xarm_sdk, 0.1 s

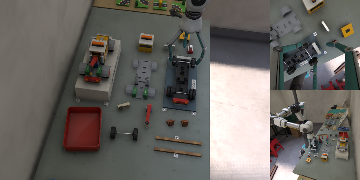R 524 -387 64, 0 0 -100, -70 -71 0, 101, tips 0 -58 200, 47 27 200, -51 30 200. Camera 372 553 1016, 22 -58 -79, -92 -39 3
arm.set_servo_cartesian([523.5, -386.7, 64.0, -179.9, 0.1, -44.7])
arm.set_gripper_position(492)
arm.move_thumb(0.0, -57.6, 199.7)
arm.move_index(47.5, 27.3, 199.8)
arm.move_middle(-50.8, 29.7, 199.7)

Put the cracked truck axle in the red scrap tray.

arm.set_servo_cartesian([523.0, -386.2, 68.1, -179.9, 0.1, -44.2])
arm.set_gripper_position(485)
arm.move_thumb(0.0, -56.5, 199.7)
arm.move_index(48.2, 27.3, 199.8)
arm.move_middle(-49.6, 28.1, 199.8)
